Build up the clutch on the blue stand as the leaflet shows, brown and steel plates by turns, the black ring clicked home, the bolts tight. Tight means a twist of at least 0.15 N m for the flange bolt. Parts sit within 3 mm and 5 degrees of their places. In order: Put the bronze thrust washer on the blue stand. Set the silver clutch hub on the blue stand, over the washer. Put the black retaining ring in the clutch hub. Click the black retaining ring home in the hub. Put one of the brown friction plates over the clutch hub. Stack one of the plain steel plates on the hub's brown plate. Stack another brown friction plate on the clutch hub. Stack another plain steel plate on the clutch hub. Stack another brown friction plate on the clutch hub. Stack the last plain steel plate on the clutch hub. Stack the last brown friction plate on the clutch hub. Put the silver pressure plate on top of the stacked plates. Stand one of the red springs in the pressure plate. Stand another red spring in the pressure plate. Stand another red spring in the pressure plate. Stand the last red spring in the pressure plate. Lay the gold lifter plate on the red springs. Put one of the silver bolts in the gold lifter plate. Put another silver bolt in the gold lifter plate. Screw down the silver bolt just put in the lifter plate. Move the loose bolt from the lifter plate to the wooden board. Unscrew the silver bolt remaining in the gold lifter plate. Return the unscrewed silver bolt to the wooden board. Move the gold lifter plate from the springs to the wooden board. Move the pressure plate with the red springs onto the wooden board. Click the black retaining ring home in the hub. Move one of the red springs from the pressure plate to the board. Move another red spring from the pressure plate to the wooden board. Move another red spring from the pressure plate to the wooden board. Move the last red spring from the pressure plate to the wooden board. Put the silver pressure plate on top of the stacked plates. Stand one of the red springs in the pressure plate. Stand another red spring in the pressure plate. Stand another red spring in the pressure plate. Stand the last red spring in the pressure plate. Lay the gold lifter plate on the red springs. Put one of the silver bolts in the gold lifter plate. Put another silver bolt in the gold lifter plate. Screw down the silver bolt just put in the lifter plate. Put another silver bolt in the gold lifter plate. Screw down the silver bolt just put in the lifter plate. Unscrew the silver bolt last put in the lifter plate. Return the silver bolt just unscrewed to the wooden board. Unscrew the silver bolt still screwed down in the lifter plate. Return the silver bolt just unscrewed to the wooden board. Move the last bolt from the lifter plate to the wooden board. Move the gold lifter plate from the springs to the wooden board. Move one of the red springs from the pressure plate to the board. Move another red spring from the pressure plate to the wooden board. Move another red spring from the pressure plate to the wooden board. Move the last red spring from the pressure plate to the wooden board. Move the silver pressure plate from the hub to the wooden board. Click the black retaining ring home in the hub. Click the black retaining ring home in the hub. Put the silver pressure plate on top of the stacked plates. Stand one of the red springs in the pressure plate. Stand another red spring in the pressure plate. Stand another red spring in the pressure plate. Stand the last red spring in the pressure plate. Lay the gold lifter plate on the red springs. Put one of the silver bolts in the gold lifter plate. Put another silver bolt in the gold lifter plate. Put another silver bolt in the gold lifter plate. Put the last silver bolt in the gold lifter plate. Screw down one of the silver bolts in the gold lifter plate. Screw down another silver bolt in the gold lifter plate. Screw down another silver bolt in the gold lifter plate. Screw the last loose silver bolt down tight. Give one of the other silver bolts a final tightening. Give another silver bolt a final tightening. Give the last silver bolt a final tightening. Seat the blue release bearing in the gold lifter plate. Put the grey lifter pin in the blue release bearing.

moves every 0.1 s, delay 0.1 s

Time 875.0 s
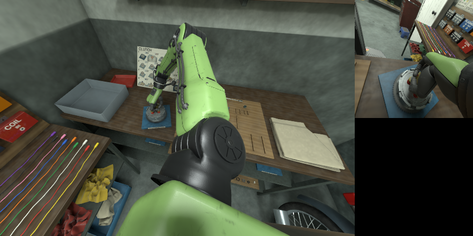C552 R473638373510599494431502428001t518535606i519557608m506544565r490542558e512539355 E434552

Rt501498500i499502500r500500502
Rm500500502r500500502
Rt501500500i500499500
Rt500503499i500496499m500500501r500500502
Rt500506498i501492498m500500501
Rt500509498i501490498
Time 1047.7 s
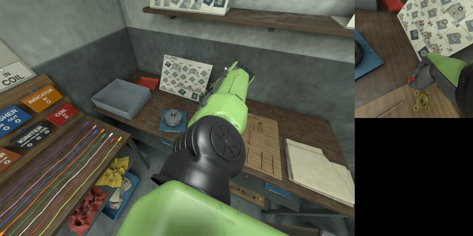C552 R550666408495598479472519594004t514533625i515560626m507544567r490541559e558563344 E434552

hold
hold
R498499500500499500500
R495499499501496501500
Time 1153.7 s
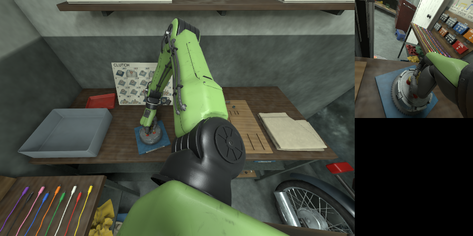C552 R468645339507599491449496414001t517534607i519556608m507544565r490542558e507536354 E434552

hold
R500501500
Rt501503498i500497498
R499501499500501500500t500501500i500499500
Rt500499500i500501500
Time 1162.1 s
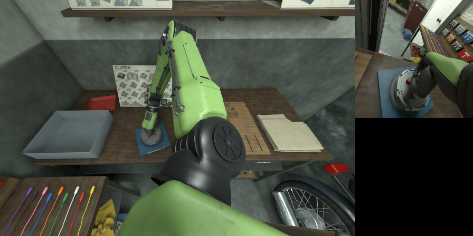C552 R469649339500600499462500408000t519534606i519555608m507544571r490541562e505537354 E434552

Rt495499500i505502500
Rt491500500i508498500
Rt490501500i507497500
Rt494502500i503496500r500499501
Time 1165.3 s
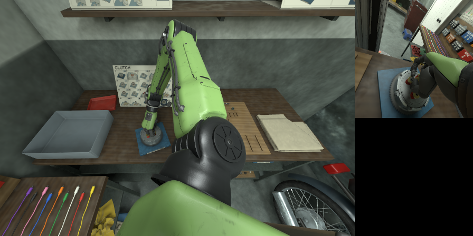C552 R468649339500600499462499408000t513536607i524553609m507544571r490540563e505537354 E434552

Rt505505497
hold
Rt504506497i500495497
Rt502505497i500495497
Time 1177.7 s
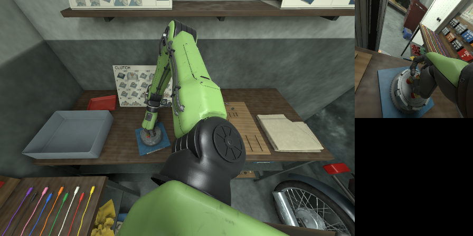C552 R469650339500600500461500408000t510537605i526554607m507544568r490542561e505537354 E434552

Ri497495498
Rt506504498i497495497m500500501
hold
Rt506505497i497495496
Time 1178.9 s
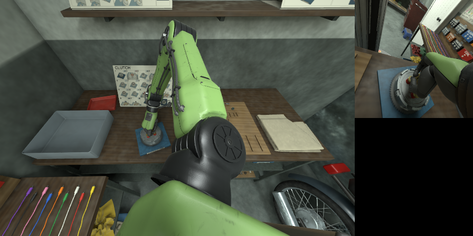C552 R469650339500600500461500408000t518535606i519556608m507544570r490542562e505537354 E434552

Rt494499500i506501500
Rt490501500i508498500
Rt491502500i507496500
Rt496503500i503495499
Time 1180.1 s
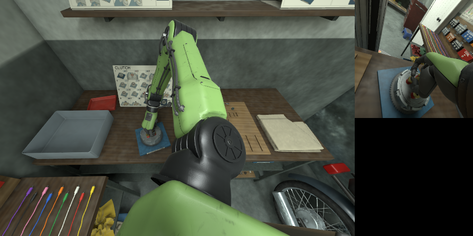C552 R468649339500600500461500408000t513536607i524554609m507544570r490542562e505537354 E434552

Rt505505496
Rt505506497i499495497
hold
Rt502500500i499500500
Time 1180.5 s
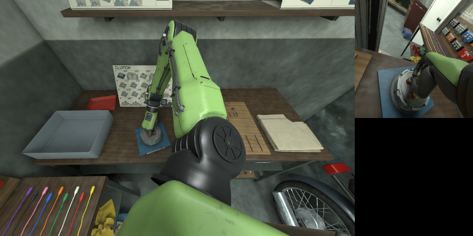C552 R468650339500600500461500408000t516535606i520555608m507544570r490542562e505537354 E434552

Rt502499499i499503499
Rt502497499i499505500
Rt499498499i500504500
Rt495499500i504502500
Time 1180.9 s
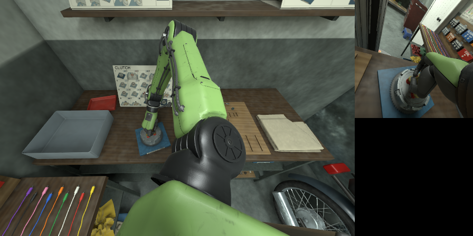C552 R469650339500600500461500408001t519534606i519557608m507544570r490542562e505537354 E434552

Rt492501501i508498500
Rt491501501i508497500
Rt494502500i504496500
Rt499504499i500495499
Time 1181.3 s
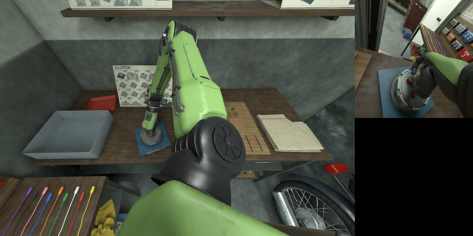C552 R469650339500600500461500408002t511534606i526558608m507544570r490542562e505537354 E434552

Rt503507498i496493498
Rt505508498i495492497
Rt505505499i496495498
hold
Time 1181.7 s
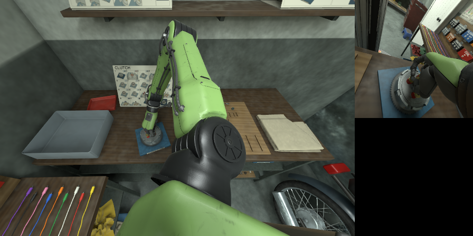C552 R469650339500600500461500408000t510537606i525554608m507544570r490542562e505537354 E434552

Rt506505498
Rt505505497
Rt505505496i497495496
Rt505505496
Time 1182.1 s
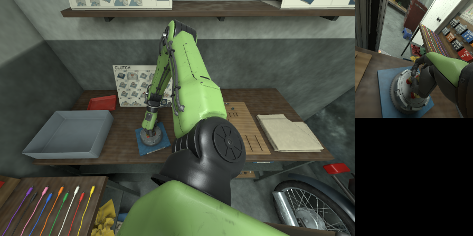C552 R469650339500600500461500408000t514536607i524554609m507544570r490542562e505537354 E434552

Ri497495496
Rt504505497
Rt504506497
Rt502499500i499501500
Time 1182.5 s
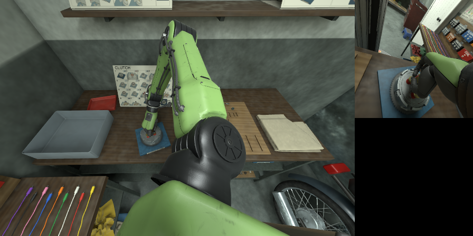C552 R469650339500600500461500408000t517535606i519555608m507544570r490542562e505537354 E434552

Rt501498499i499504500
R501501500t500497499
Rt497498500i503503500
Rt493500500i507500500
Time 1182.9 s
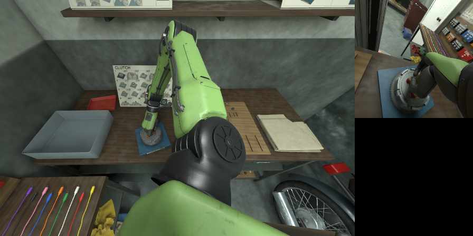C552 R469650339500600500461500408002t519534606i518558608m507544570r490542562e505537354 E434552

Rt491501501i509498500
Rt492502500i506496500
Rt497503500i502495499
Rt502506499i497493498
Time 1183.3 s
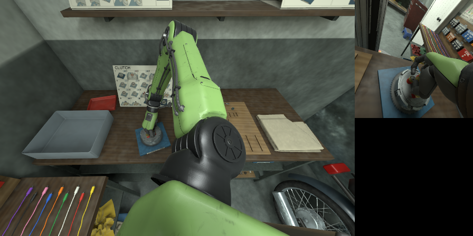C552 R469650339500600500461500408002t510534606i527557608m507544570r490542562e505537354 E434552

Rt505508498i495493497
Rt506506499
hold
Rt506504498
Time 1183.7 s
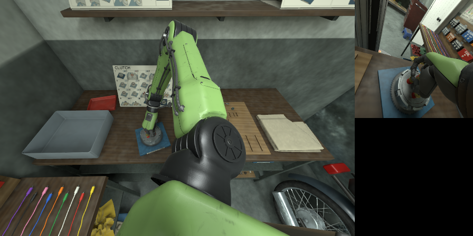C552 R469650339500600500461500408000t510537607i525554608m507544570r490542562e505537354 E434552

Ri497495497
Rt505505497i496495497
Rt505505497
Ri497495497
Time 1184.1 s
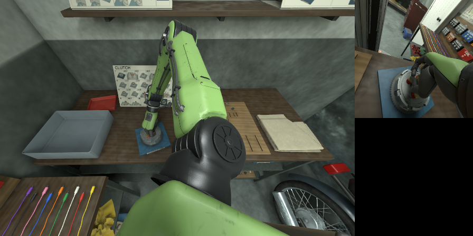C552 R469650339500600500461500408000t514536607i523554608m507544570r490542562e505537354 E434552

Rt505505497
hold
Rt502499499i499500499
Rt502499499i499504500
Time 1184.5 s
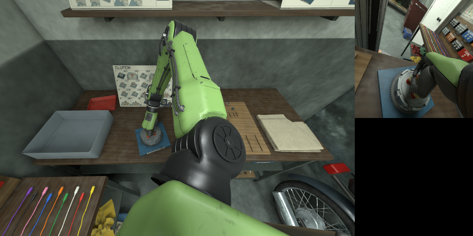C552 R469650339500600500461500408000t517535607i519555608m507544570r490542562e505537354 E434552

Rt501498499i499505500
Rt498498500i501504500
Rt494499500i505501500
Rt491501500i508498500
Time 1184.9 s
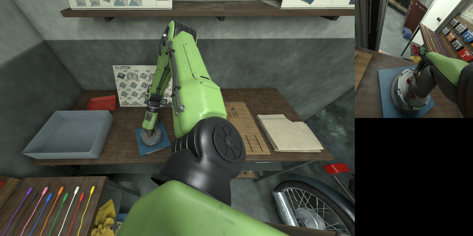C552 R469650339500600500461500408003t518533606i519559608m507544570r490542562e505537354 E434552

Rt491502500i507497500
Rt495502500i503496500
Rt500505499i499494498
Rt504507499i496492498
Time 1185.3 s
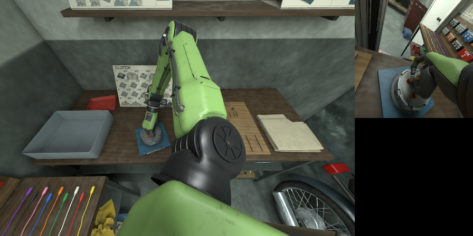C552 R469650339500600500461500408001t509535606i527557608m507544570r490542562e505537354 E434552

Rt505508498i496492497
Rt506504499i497495498
Rt506504498i497495497
hold
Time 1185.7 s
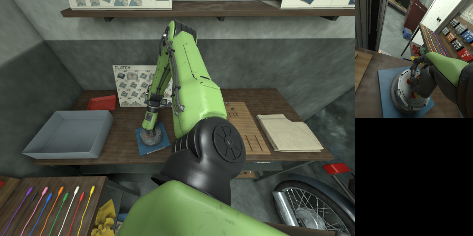C552 R469650339500600500461500408000t510537607i525553608m507544570r490542562e505537354 E434552

Rt506505497i496495497
hold
Rt505505496i496495496
Rt505505496
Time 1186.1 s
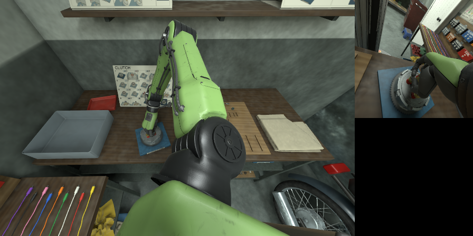C552 R469650339500600500461500408000t514536607i522555609m507544570r490542562e505537354 E434552

Ri499495497
Rt504506497
Rt502499500i500502500
Rt502498499i499505500
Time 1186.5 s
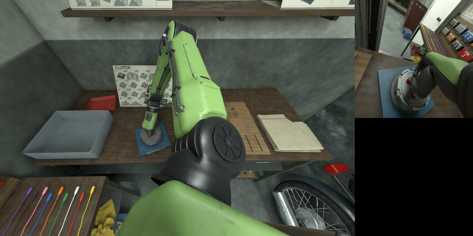C552 R469650339500600500461500408000t518535606i519555608m507544570r490542562e505537354 E434552

Rt500498500i500505500
Rt496498500i503503500
Rt492500500i507499500
Rt490501500i508497500
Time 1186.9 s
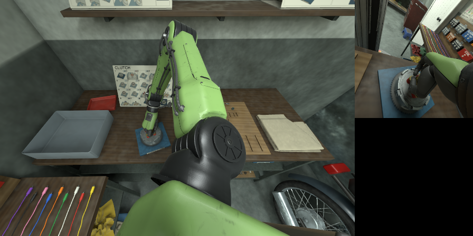C552 R469650339500600500461500408004t518533606i520560608m507544570r490542562e505537354 E434552

Rt493502500i505496500
Rt498504500i501495499
Rt503507499i497493498
Rt505508498i495492497
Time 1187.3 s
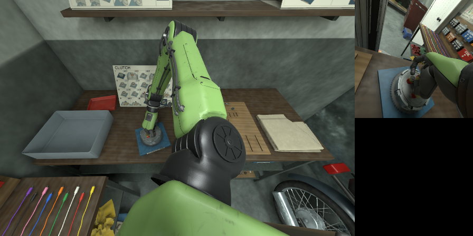C552 R469650339500600500461500408000t509535606i527556608m507544570r490542562e505537354 E434552

Rt505505499
hold
Rt506504497i497495497
Ri497495497
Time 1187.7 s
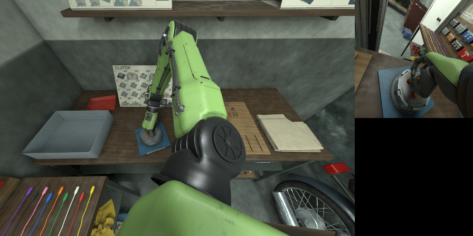C552 R469650339500600500461500408000t511537607i525554608m507544570r490542562e505537354 E434552

Rt506505497i497495497
Rt505505497i497495497
Rt505506497i497495497
Rt505506497
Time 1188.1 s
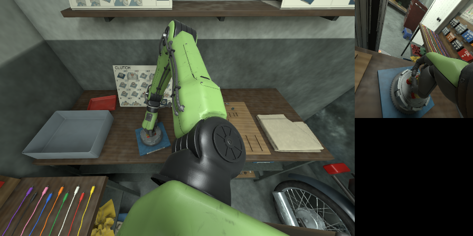C552 R469650339500600500461500408000t515536607i522554608m507544570r490542562e505537354 E434552

hold
Rt502499499i499501499
Rt502498498i499504499
Rt501497499i499505500
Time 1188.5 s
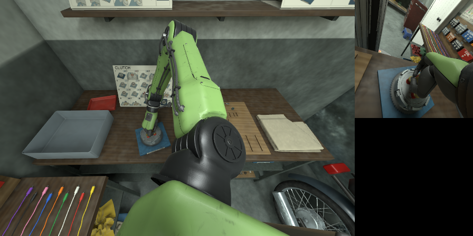C552 R469650339500600500461500408000t518535607i519555608m507544570r490542562e505537354 E434552

Rt498498500i502504500
Rt494500500i506501500
Rt490501500i508497500
Rt491502500i507496500
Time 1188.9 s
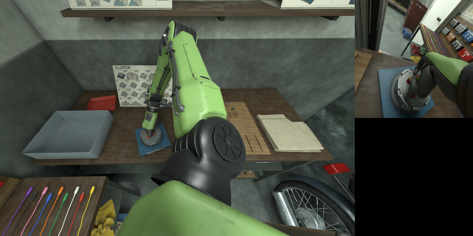C552 R469650339500600500461500408004t517533606i521560608m507544570r490542562e505537354 E434552

Rt496503500i503495499
Rt501505499i498494498
Rt505507499i495492498
Rt506506499
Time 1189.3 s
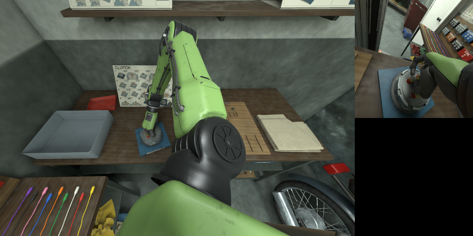C552 R469650339500600500461500408000t509536606i527554607m507544570r490542562e505537354 E434552

hold
Ri497495497
hold
Rt505505497
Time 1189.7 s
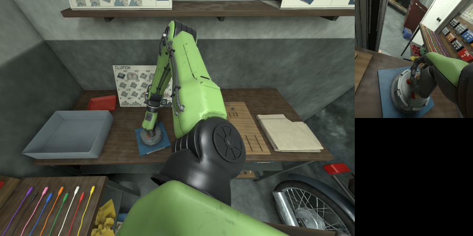C552 R469650339500600500461500408000t512536607i525553609m507544570r490542562e505537354 E434552

Ri497495497
hold
Rt504505496
Ri498495497
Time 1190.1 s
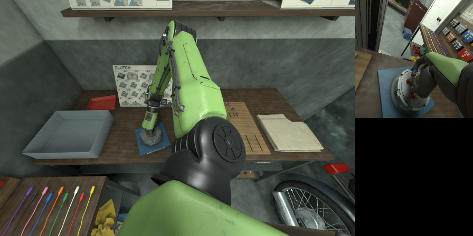C552 R469650339500600500461500408000t514536607i522554609m507544570r490542562e505537354 E434552

Rt501500499i499500499
Rt500499499i500503499
Rt499498499i501505499
Rt498498500i502504500
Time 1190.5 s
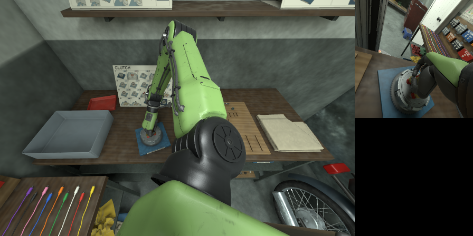C552 R469650339500600500461500408000t516535606i521556608m507544570r490542562e505537354 E434552

Rt496499500i504501500
Rt494500500i505498500
Rt494501500i505497500
Rt496502500i502497500
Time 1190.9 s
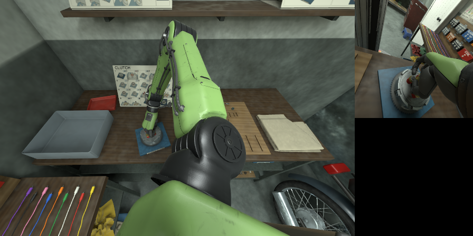C552 R469650339500600500461500408002t512534606i525558608m507544570r490542562e505537354 E434552

Rt501504500i499495499
Rt504507499i496493498
Rt505508498i495492497
Rt505504499i497495498
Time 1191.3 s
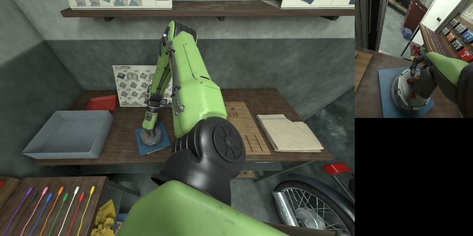C552 R469650339500600500461500408000t510537606i526553607m507544570r490542562e505537354 E434552

hold
Ri497495497
hold
hold
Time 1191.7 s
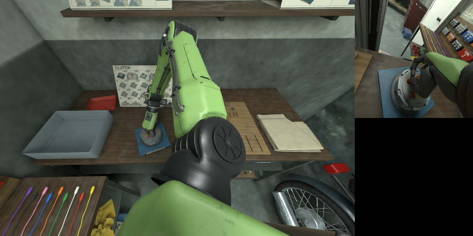C552 R469650339500600500461500408000t512537607i525553608m507544570r490542562e505537354 E434552

R499501501501500500500i498495497
Rt503505498
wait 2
Rt501504498i498496498
Rt498500499i500501499
Rt496498499i502504499
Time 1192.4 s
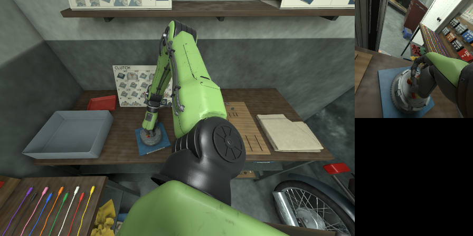C552 R469650339500600500461500408000t513537607i525553608m507544570r490542562e505537354 E434552

R499500501i502504500
Rt500497500i499504500
Rt505498500i496503500
Rt507498500i494503500
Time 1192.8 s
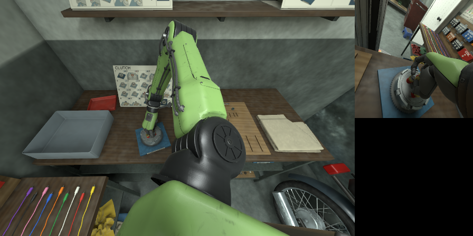C552 R469650339500600501461501408002t511534606i525558608m507544570r490542562e505537354 E434552

Rt499500500i501500500
Rt499500500i500501500m500500502r500499502
Rt502499501i498502501m499499504r500499504
Rt505498501i495503500m499499504
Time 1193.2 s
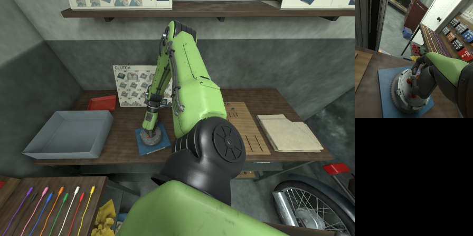C552 R469650339500600501461501408003t513534606i523560608m507544571r490541563e505537354 E434552

Rt503504500i496496500
Rt501505500
hold
Ri500495500
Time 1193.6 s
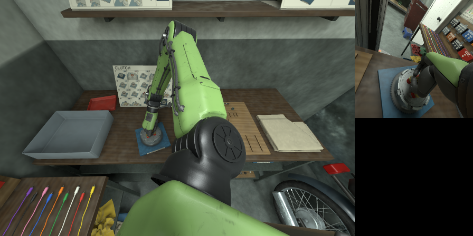C552 R469650339500600501461501408000t517536606i518558608m506543574r490541566e505537354 E434552

Rt500498499i500499499
Rt501500498i501497498m500500499r500500499
Rt501502498i501496497m500500497r500500497
hold
Rt500503499i500495498m500500497r500500497
Rm500500497r500500497
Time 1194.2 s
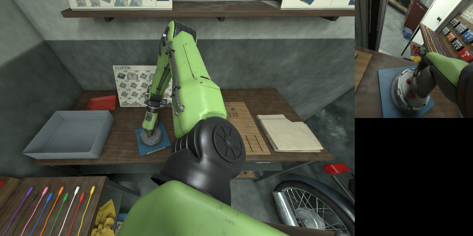C552 R469650339500600501461501408000t518536605i519557608m506543571r490541563e505537354 E434552

Rt500504499i501495498m500500497
Rm500500497r500500497
Rm500500497
Rm500500497r500501497
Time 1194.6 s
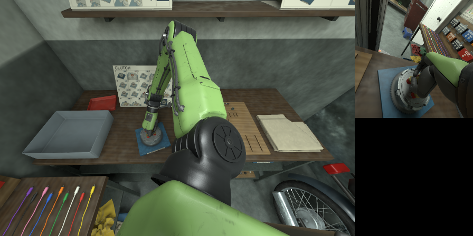C552 R469650339500600501461501408000t517536606i519556608m506543567r490541560e505537354 E434552

hold
Rm500501498r500501498
hold
Rm500501498r500501499
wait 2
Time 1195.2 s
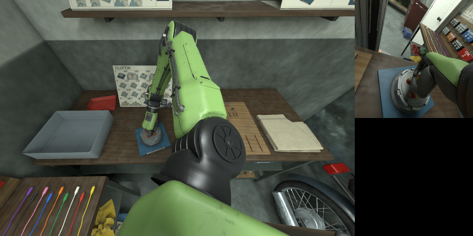C552 R469650339500600501461501408000t517536606i519556608m506544563r490542556e505537354 E434552

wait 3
Rt501503498i501497498m500500501r500500501
Rt500498500i500504500m500500502r500499502
Rt500497500i501505500m500500503
Rt497497500i503504500r500499502
Rt493499500i506500500m500500502r500500502
Rt491501500i508497500m500500502r500500502
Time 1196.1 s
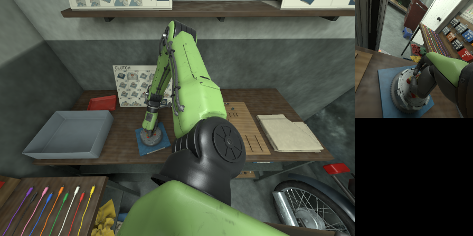C552 R469650339500600501461501408004t517534606i520561608m506544565r490542558e505537354 E434552

Rt493503500i506496500r500500502
Rt498504500i502495500m500500502
Rt503506499i497494498r500500501
Rt505508498i495492497r500500501
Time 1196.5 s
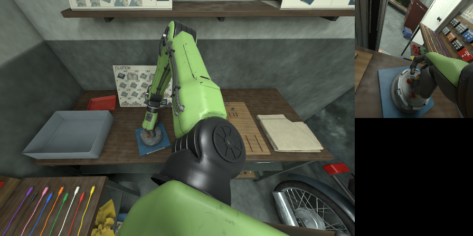C552 R469650339500600501461501408000t509535606i528557608m506544568r490541561e505537354 E434552

Rt505506499i496494498
Rm500500501
Rt505505498i497496498
Rt505505497i496496497
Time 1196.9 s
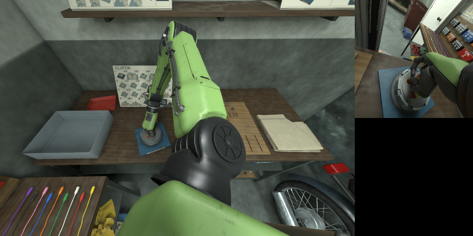C552 R469650339500600501461501408000t511538607i525554608m506544569r490541562e505537354 E434552

Rt506505497r500500501
Rt506505497i496496497
Rt505506496
Rt504506496
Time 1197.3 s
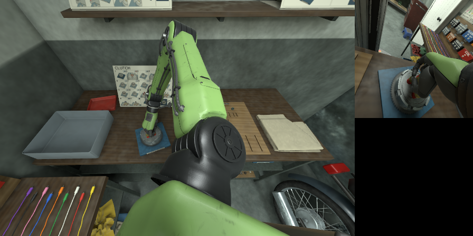C552 R469650339500600501461501408000t515536607i521556609m506544569r490541562e505537354 E434552

Rt503506497
Rt501499499i499500499
Rt501498499i498503499
Rt501497499i499505499
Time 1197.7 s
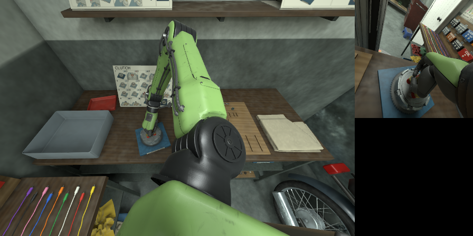C552 R469650339500600501461501408000t518536607i519556609m506544569r490541562e505537354 E434552

Rt498497500i501504500
Rt494499500i505501500
Rt491501500i508498500
Rt491502500i508496500
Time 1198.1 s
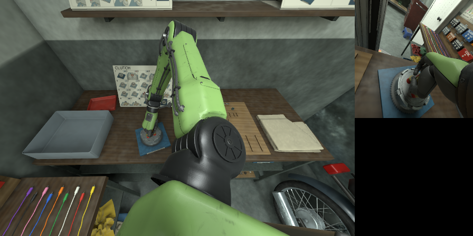C552 R469650339500600501461501408004t516533606i520561608m506544569r490541563e505537354 E434552

Rt495503500i504496500
Rt501505499i499494499
Rt505508499i496493498
Rt505508498i495493498
